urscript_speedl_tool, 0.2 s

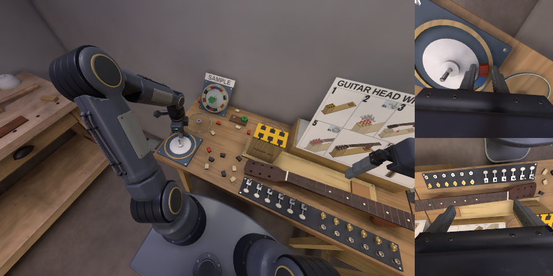R 382 326 103, 0 100 0, -90 0 44, 110. L -134 619 463, 0 100 0, 6 0 100, 30. Base. Camera 650, 0 82 57, 100 0 0

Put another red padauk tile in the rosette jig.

speedl(in_tool([0.000, 0.000, 0.000, 0.00, 0.00, 0.00]), a=5) # right
rq_move(0) # right
speedl(in_tool([-0.003, 0.001, -0.056, 0.01, 0.00, 0.02]), a=5) # left
rq_move(186) # left
set_base([0.000, 0.000, 0.00])
